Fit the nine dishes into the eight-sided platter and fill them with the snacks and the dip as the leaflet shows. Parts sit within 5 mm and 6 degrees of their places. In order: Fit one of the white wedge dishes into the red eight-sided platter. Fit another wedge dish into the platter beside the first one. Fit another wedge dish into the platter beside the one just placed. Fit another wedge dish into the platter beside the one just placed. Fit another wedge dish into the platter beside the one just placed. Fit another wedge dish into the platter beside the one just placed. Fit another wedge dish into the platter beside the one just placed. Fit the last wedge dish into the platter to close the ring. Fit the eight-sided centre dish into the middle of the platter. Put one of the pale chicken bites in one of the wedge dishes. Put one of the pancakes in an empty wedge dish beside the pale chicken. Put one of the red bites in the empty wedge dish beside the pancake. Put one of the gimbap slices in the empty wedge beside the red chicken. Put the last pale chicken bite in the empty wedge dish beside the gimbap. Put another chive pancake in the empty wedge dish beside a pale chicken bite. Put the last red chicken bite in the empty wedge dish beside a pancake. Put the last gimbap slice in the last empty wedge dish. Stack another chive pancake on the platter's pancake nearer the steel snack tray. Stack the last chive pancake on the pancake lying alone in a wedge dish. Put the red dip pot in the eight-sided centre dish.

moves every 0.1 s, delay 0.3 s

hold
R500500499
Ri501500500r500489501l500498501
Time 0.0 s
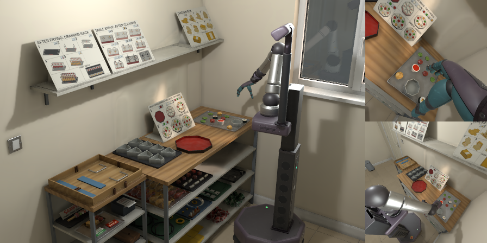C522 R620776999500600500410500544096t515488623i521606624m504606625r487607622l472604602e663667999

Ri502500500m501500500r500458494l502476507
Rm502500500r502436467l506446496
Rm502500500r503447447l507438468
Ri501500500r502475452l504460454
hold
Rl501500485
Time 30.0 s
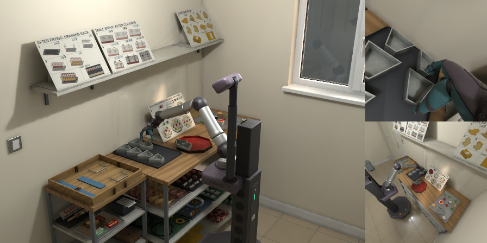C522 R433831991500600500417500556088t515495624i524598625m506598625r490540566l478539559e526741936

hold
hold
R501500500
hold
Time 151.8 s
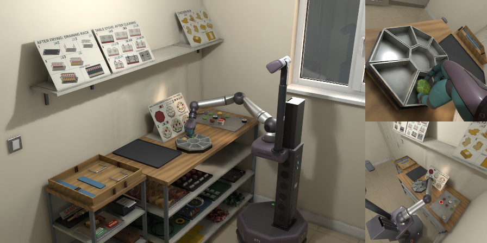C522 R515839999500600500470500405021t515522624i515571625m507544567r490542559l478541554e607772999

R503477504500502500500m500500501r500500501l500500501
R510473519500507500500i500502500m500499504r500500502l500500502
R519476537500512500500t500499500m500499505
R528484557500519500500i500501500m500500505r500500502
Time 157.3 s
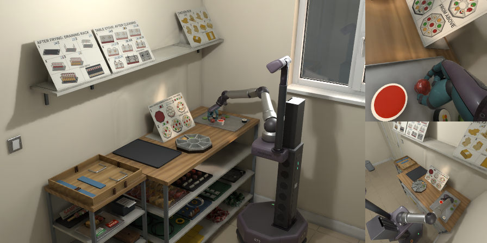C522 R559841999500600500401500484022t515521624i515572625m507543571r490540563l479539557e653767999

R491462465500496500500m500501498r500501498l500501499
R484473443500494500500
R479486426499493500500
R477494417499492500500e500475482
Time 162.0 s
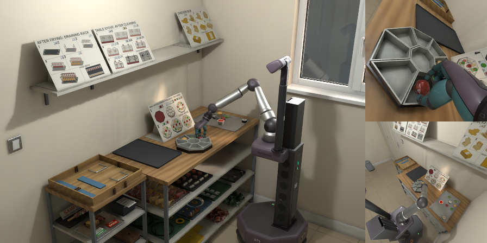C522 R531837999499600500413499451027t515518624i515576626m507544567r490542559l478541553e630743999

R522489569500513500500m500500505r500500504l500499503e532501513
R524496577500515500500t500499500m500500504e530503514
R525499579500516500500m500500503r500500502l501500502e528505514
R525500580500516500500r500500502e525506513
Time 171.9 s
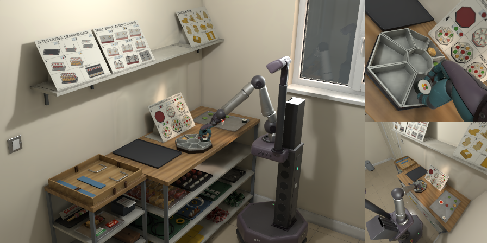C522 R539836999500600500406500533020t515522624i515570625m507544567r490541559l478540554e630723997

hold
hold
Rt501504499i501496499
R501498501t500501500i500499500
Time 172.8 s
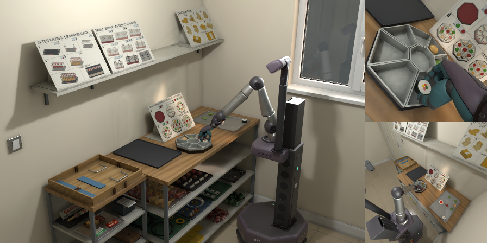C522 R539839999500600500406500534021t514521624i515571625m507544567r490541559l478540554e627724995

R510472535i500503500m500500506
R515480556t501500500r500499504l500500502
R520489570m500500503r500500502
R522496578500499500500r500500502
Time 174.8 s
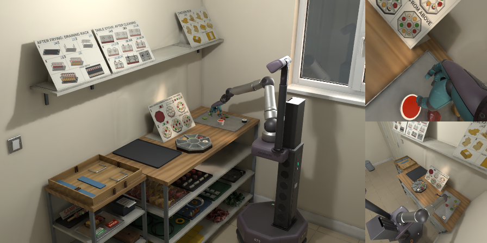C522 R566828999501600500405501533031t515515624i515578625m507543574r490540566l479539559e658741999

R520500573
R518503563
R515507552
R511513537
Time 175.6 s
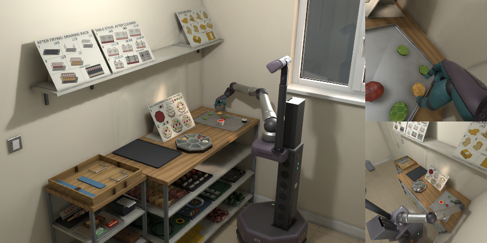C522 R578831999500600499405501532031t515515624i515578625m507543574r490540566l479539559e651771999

hold
hold
hold
hold
R500498497
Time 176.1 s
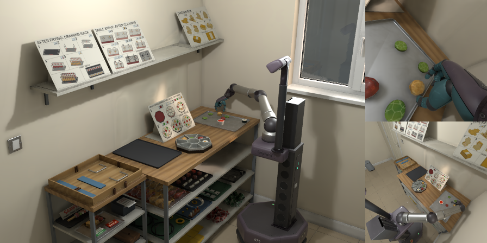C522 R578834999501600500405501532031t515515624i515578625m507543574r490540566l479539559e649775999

hold
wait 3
R499507497501500501500t500498500i500503500
R498515496
R499520496i500502500
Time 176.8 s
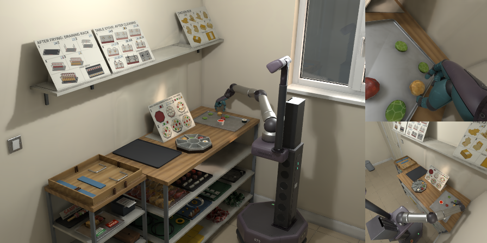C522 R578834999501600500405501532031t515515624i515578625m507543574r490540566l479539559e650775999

R499519497
R500513498
hold
hold
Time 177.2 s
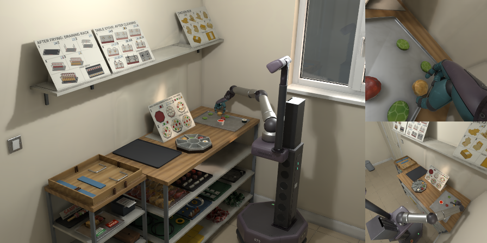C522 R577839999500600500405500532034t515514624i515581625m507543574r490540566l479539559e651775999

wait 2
Rt500505500i500495500
hold
R500499499i500495500
Rt500504500i500495500
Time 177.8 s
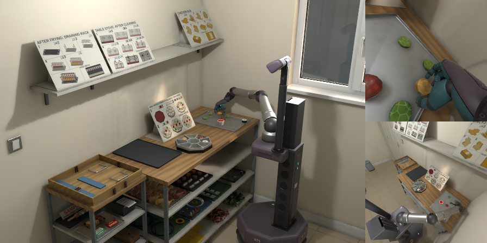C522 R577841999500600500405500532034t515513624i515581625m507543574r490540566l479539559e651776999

Ri500495500
Rt500503500i500495500
Rt500501500i500497499
Rt500505500i501495499m500500498r500501498l500500498
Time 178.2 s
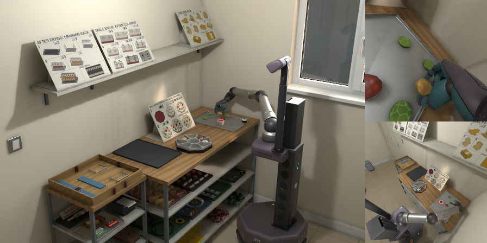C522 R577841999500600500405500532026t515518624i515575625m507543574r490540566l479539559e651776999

Rm500500497r500500497
Rt500506499i501495499l501500497
R500493499t500506499i500494499m500500497r500500497
R500483499m500500497r500500497l500501498
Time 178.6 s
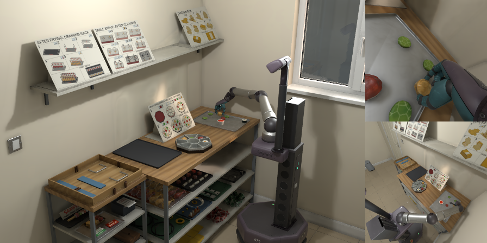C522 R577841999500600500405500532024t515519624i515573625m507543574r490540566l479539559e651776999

R499470493m500500497l500501498
R497460483
R492461465500499500500m500500498r500501498l500500498e515461484
R486472444e521452477
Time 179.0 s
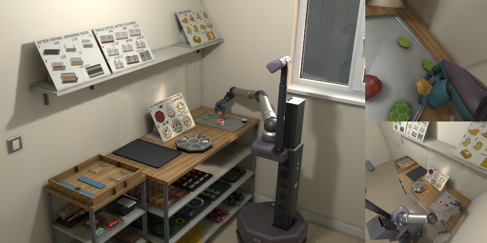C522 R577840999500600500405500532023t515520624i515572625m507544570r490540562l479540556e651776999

R482485427500498500500
R479493416
R479497413
R479499412499499500500
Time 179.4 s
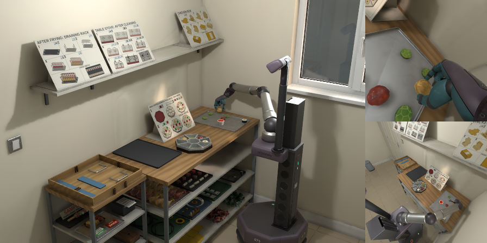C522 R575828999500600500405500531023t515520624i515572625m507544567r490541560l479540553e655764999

R479500412499498500500
R479500412
R479499413
R480499413499498500500
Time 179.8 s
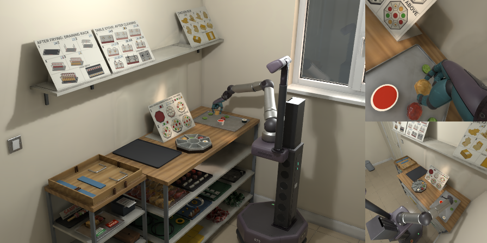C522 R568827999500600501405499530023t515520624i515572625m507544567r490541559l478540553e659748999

R480499414
R480500414
R479500414500498500500
R479499414
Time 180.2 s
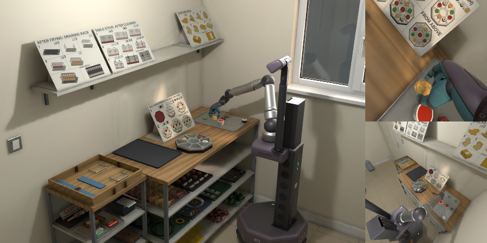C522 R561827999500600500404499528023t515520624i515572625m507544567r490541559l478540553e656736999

R479499414500498500500
R480499414
R480499414
R480498414500498500500
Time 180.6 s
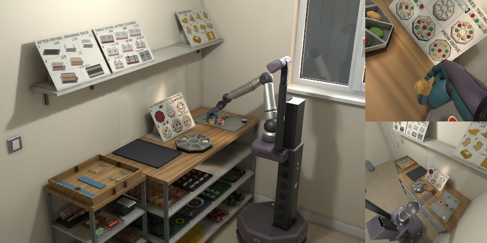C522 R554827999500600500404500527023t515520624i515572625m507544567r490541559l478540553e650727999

R480498414
R480498414
R480498417499499500500
R481499421499498500500e484500469
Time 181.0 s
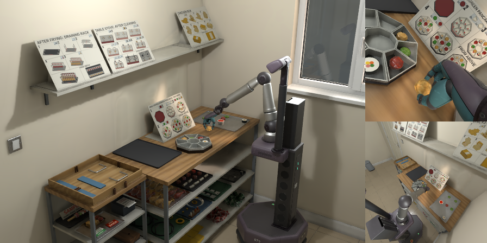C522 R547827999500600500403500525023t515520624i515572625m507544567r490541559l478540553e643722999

R483499429e485502475
R486501438e485503479
R489504450e485503482
R492508463e485504485
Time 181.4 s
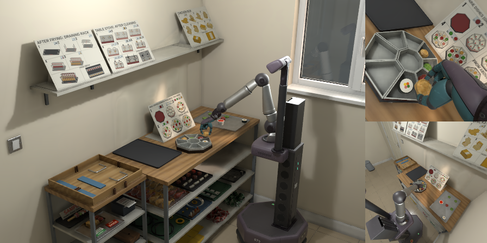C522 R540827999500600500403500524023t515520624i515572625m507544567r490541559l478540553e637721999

R495508476500500501500e488504489
hold
hold
hold
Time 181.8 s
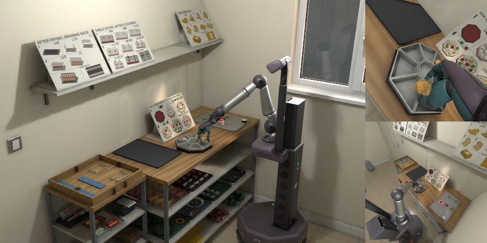C522 R535828993500600500403500523023t515520624i515572625m507544567r490541559l478540553e632722998

hold
hold
hold
hold
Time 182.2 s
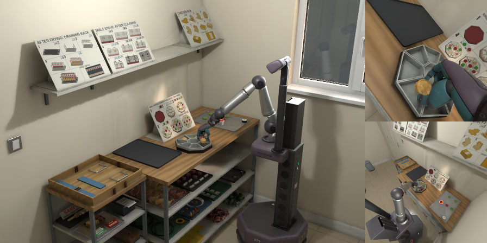C522 R534830990500600500403500523023t515520624i515572625m507544567r490541559l478540553e631722996

R502500502
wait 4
R501506500
R501512500
R501518500
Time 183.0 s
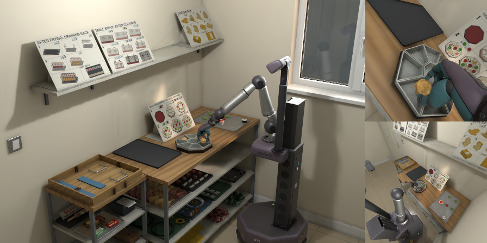C522 R535830990500600500403500523023t515520624i515572625m507544567r490541559l478540553e631722996

R501519500
R501517501
R501513500500500500500
hold
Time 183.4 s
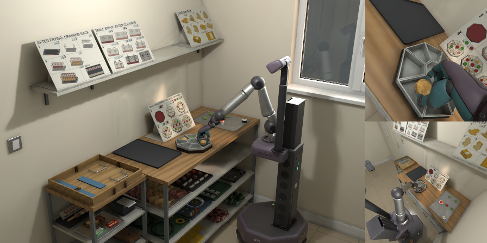C522 R534834991500600500403500523023t515520624i515572625m507544567r490541559l478540553e628723995

hold
hold
hold
Rt500503500i501497500
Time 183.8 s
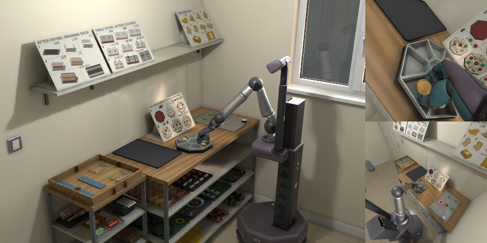C522 R534838990500600500403500522023t515520624i515572625m507544567r490541559l478540553e625725993

Rt500501500i500499500
R501498501t500498500i500502500
R501495501t500496500i500504500
R501486501
R502478503
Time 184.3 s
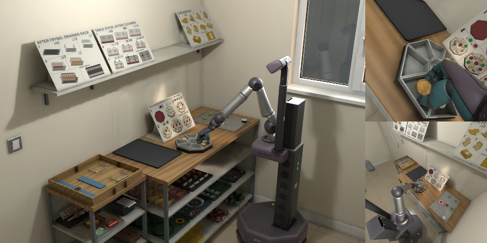C522 R534838990500600500403500523024t515519624i515573625m507544567r490541559l478540553e625725993

R505473517500502500500i500502500m500500502r500500502l500500502
R508474535500504500500m500500504r500499503l501498503
R512481555500506500500m500500505r500498503
R515490570500508500500i500501500m500500505r500499503l501499503
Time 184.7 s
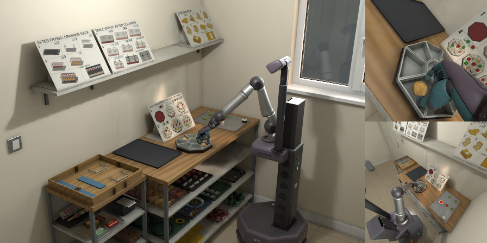C522 R534834991500600500403500523029t515516624i515576625m507544567r490541559l478540553e627724995

R517496578500508500500l500500502
R518499582500509500500r500500502
R518499582500509500500r500500502l500500502
R518499583500510500500
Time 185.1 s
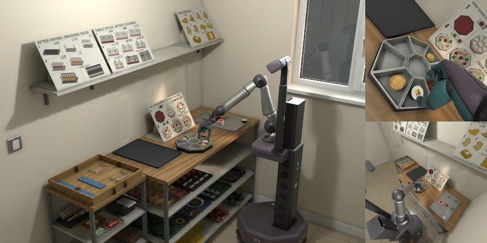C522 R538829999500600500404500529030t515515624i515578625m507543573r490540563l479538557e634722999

R518499583500509500500
R518499583500509500500
R518499583500509500500
R518499583501510500500
